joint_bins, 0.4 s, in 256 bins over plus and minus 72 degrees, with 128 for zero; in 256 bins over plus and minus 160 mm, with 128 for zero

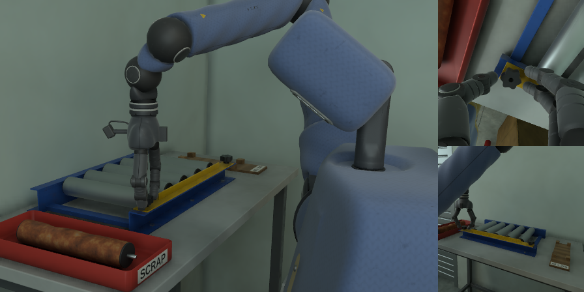R joints -11 135 37 135 -65 43 -117, 485 -303 83, -1 0 -100, 20 -98 0, 44, tips 0 -34 177, 15 33 178, -15 33 178. Torso joints 368. Base. Camera 118 646 416, 20 -96 -21, -98 -22 3

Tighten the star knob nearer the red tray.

129 129 126 128 130 128 59 74 128 128 128 128 128 128 128 128 128 128 128 128 128
